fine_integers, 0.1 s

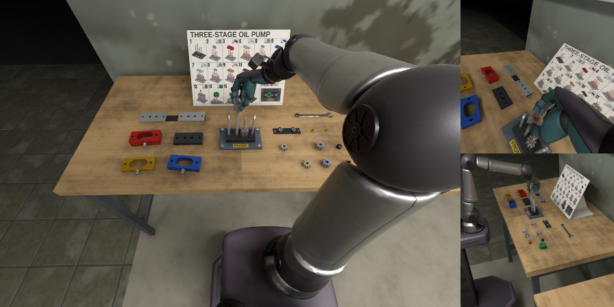R 502 136 186, -19 29 -94, 83 55 0, 20, tips 14 30 124, 20 66 125, 5 66 125, -12 61 122, -28 63 110. Camera 14 156 594, 57 1 -82, 2 -100 0
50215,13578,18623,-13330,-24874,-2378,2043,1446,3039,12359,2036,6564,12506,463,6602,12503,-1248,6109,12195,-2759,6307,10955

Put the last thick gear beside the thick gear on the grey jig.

50234,13560,15242,-13330,-24869,-2357,571,1642,4731,11858,2088,5534,12206,397,5838,12217,-1250,6165,12198,-2753,6354,10956
